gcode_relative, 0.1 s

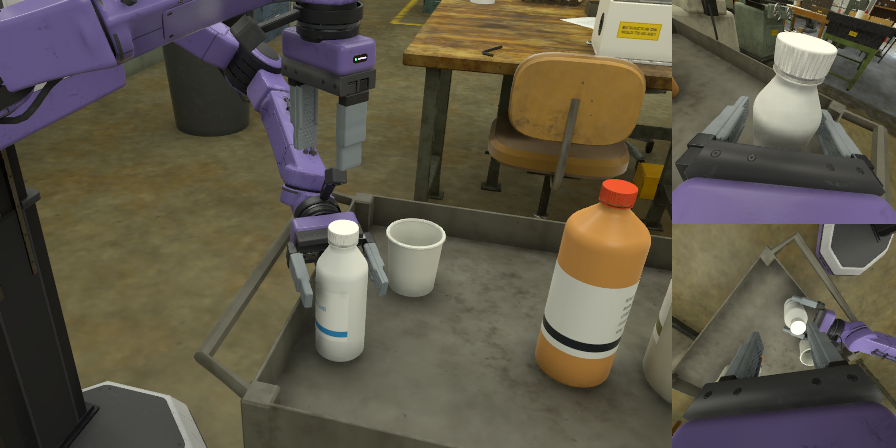R 580 -150 1113, 0 0 -100, -84 55 0, 63. L 594 -100 890, 51 -82 -26, -85 -53 0, 94. Camera 753 -760 1377, -22 84 -50, 96 27 2

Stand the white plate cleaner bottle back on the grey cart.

T2 G91 G1 X-3.2 Y4.8 Z2.5
